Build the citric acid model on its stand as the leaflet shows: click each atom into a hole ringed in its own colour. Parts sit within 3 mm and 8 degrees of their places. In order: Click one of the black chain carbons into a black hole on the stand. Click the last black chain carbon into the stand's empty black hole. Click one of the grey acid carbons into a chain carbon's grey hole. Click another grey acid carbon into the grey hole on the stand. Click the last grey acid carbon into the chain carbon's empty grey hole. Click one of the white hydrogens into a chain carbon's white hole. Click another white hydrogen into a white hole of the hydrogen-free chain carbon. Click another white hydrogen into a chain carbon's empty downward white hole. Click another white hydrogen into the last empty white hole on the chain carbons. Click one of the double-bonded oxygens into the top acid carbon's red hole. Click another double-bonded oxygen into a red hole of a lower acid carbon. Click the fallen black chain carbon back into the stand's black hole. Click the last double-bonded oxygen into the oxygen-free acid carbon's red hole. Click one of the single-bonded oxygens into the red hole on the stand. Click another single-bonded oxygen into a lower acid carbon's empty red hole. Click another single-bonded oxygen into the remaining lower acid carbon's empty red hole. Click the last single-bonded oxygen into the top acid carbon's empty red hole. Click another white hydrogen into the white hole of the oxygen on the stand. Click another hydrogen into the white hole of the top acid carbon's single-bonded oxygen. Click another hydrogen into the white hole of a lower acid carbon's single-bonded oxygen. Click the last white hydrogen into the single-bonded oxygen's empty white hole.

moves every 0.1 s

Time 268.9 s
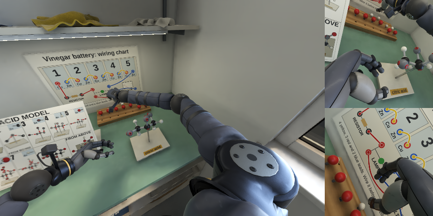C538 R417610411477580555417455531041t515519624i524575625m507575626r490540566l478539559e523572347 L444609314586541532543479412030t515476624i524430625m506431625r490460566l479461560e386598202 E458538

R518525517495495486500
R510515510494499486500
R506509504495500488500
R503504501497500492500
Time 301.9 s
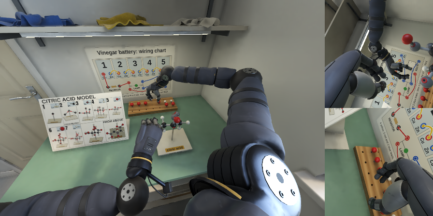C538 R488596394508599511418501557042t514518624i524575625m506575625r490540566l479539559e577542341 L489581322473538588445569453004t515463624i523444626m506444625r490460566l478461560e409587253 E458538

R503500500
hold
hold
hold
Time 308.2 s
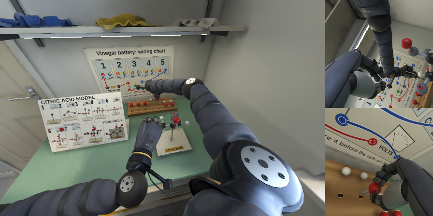C538 R491621438515597517519480596021t515528624i523565625m506564625r490543556l478542551e535555351 L490582324480545587448571452004t515463624i523444626m506444625r490460566l478461560e408588252 E458538

R500495509493503526500 L509505520488513480500
R500496510494502529500 L510504521487514478500
R501498509495502530500 L510503521485514477500
R502498508496501530500 L511500520483513478500
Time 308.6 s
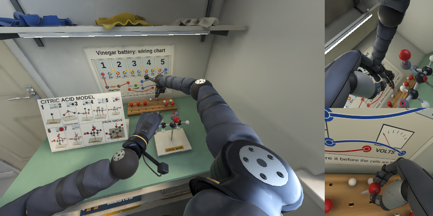C538 R489618442470595507528502596021t515528624i523565625m506564625r490543556l478542551e544557351 L497585334517563575463575445004t515463624i523444626m506444625r490460566l478461560e407588251 E458538

R503500506499500530500 L512496519481512480500e499479510
R503501505501501530500 L513495517481511482500e499471513
R504501502503501530500 L512496514483510483500
R505500498504501530500 L510499511486509484500
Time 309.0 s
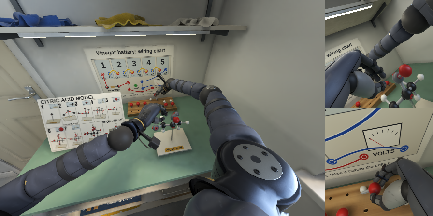C538 R489617444432573507525514596021t515528624i523565625m506564625r490543556l478542551e556564349 L503584340547572551473567431004t515463624i523444626m506444625r490460566l478461560e407579255 E458538

R507498494506501529500 L507501508490507486500
R507498492508502527500 L505502506493506489500
R510497489508501521500 L505503504496504493500
R511496487506500515500 L504503503
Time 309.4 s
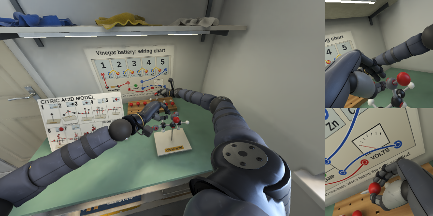C538 R491616442410541514521513597021t515528624i523565625m506564625r490543556l478542551e568575343 L506584343563568538477563426004t515463624i523444626m506444625r490460566l478461560e408575257 E458538

R511494487506499512500 L504504502
R510493486506498511500 L504505502500500500500
R512494485507498511500 L503504502
R516494482509499510500 L502502501
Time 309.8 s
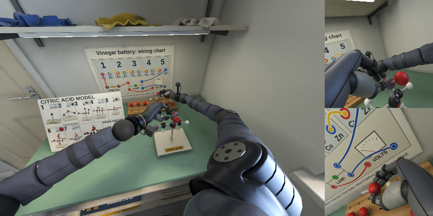C538 R496612436404524516518507598021t515528624i523565625m506564625r490543556l478542551e576588335 L508586344564568538477563425004t515463624i523444626m506444625r490460566l478461560e410576258 E458538

R520495479511499508500
R521494477511499507500e510536468
R524496474511497508500e505537466
R532499468512492509500e499541463
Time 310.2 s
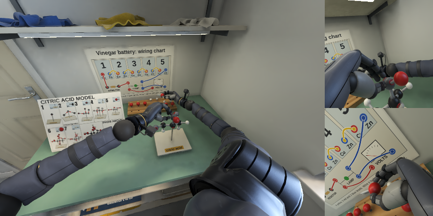C538 R505610426402511516516494599021t515528624i523565625m506564625r490543556l478542551e581604322 L508586344563568538477563426004t515463624i523444626m506444625r490460566l478461560e410577258 E458538

R541504462513485509500e494537465
R545506459510478508500e495522479
R542507459506473506500t502508498e499504496
R537508461502471503500
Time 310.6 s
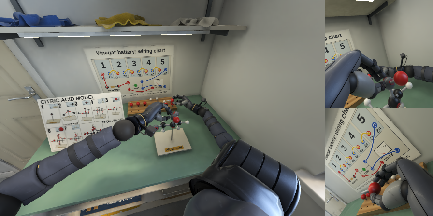C538 R524611408401499489489480597021t515528624i523565625m506564625r490543556l478542551e580613312 L508586344563568538477563425004t515463624i523444626m506444625r490460566l478461560e410577258 E458538

R532506464499471502500e502484517
R525503468497473501500e498485519
R518502472496476501500
R510500478495481500500
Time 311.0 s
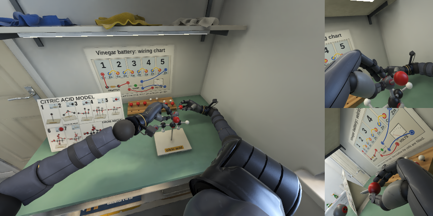C538 R536613393412496453455482587021t516528624i523565625m506564625r490543556l478542551e581607318 L508586344563568538477563425004t515463624i523444626m506444625r490460566l478461560e410577258 E458538

R503499482495486500500
R496498485497491500500
R493498489
R495498494t500508498
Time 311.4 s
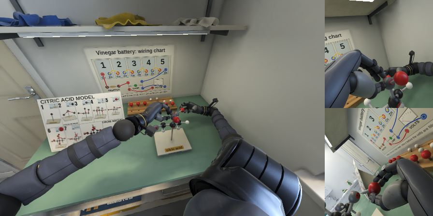C538 R536612386419494442443485581021t516528624i523565625m506564625r490543556l478542551e581606318 L508586344563568538477563425004t515463624i523444626m506444625r490460566l478461560e410577258 E458538

hold
hold
R499500498501500501500 L503505502
R498500496502500502500 L507509504
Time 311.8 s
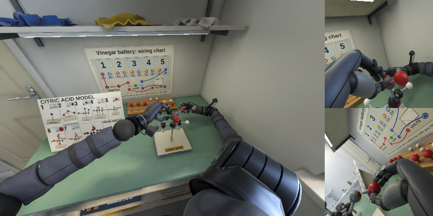C538 R535612385419494442443485581021t516528624i523565625m506564625r490543556l478542551e582607317 L509587345563568538477563425004t515463624i523444626m506444625r490460566l478461560e411577258 E458538

R497500496 L508508504
R497499496 L506505503
R497499496 L502503501
R497499496
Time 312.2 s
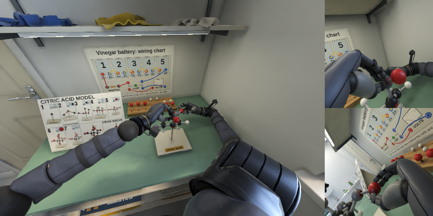C538 R534612384419493442443483581021t516528624i523565625m506564625r490543556l478542551e582609316 L511589346563567538478563426004t515463624i523444626m506444625r490460566l478461560e413579259 E458538

R498499497
R498499498
L502502500
hold
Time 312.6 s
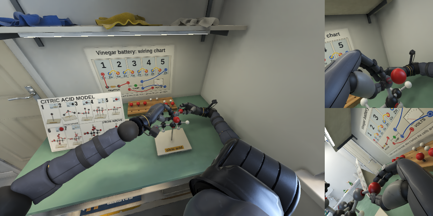C538 R533611383419493442443483581021t516528624i523565625m506564625r490543556l478542551e583609314 L511589346563567538478563426004t515463624i523444626m506444625r490460566l478461560e413579259 E458538

R500500500
hold
Rt500511497i500494498m500495498r500500501
R499500498t501521493i499489497m500491497r500499502l501500501 L503504500
R498499496499500500500t503531488i498484495m500486494r500499501 L503505501t500500501
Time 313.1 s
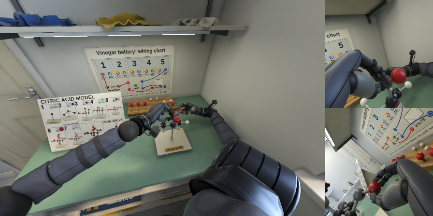C538 R533611383419493442444483581020t515529624i524565625m506564625r490543557l478542551e583609314 L511589346563567538478563426004t515463624i523444626m506444625r490460566l478461560e413580259 E458538

R497499495499500499500 L504507501
R496499494499500499500t503531487i497484494m499484493r500501499 L504509501m500499501
Rl500500499 Lt500499500i501500500
Rt504530488i497483494
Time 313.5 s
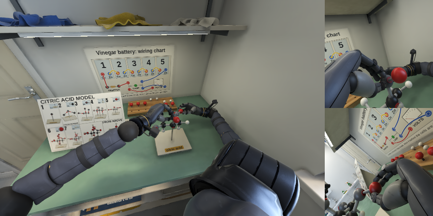C538 R533611382418493443444485582019t514531624i524565625m505564625r490543557l478542551e584610312 L511590347564567538478563426005t515463625i524443626m506443625r490460566l478461560e413580259 E458538

Lm501501501
hold
R495500495
R495500494 L506509501m500502500
R494499493 L506511502t498499499i499501499
R493499492 L506513503
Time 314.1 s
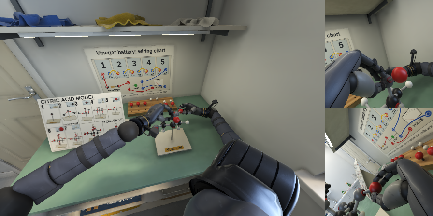C538 R533611382418493444445485582019t514531624i524565625m505564625r490543556l478542551e584610312 L511590347564567538478564426005t516463625i524443625m507442626r490460566l478461560e414580259 E458538

R492499491 L506515504
hold
Lt499493498i499504499m499505498r500500499l501500499
Lt500492498r500500498l501500498
Lr500500497
Rt506532486m501482492 Lt500493498l500499498
